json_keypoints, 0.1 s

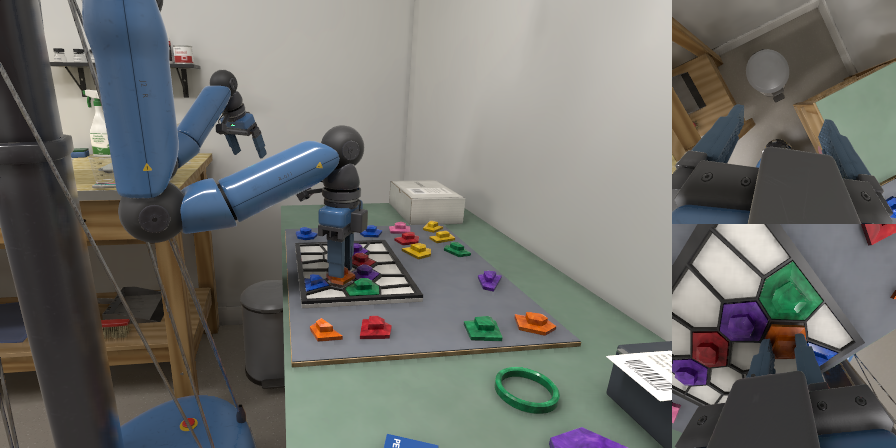R 379 -221 52, 0 0 -100, -74 -67 0, 28. L 357 448 177, 33 28 -90, 61 -79 -2, 94. Base. Camera 75 -895 377, 38 87 -31, 92 -40 1
{"right": {"points": [378.5, -220.6, 171.5, 396.3, -204.5, 51.5, 360.8, -236.7, 51.5]}, "left": {"points": [317.3, 414.5, 284.9, 392.0, 403.1, 175.6, 322.6, 493.6, 178.2]}, "base": [0.0, 0.0, 0.000]}

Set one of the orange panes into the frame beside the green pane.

{"right": {"points": [378.1, -221.4, 169.8, 385.5, -214.7, 49.8, 370.7, -228.1, 49.8]}, "left": {"points": [317.4, 414.5, 284.8, 392.1, 403.0, 175.5, 322.8, 493.5, 178.2]}, "base": [0.1, 0.0, 0.000]}
